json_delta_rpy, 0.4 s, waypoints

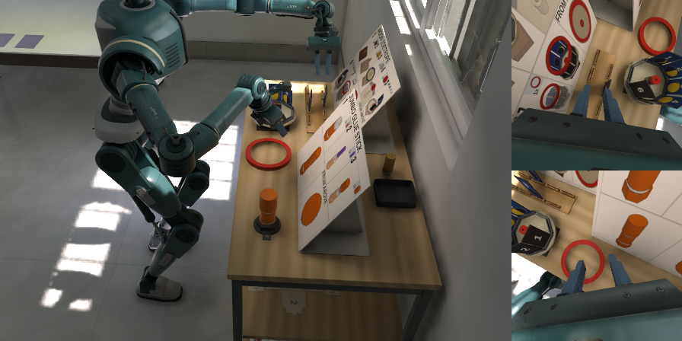R 455 -181 160, 38 28 -88, 61 -79 1, 43. L 610 162 157, 4 -49 -87, -100 -10 1, 24. Base. Camera 429 -1404 1087, -2 74 -67, 100 4 2

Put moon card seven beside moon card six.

{"right": {"position": {"x": 0.0, "y": -0.2, "z": -0.1}, "rotation": {"roll": 0.1, "pitch": 0.0, "yaw": 0.0}}, "left": {"position": {"x": 17.9, "y": 9.0, "z": -51.1}, "rotation": {"roll": 0.3, "pitch": 0.2, "yaw": -6.2}}}
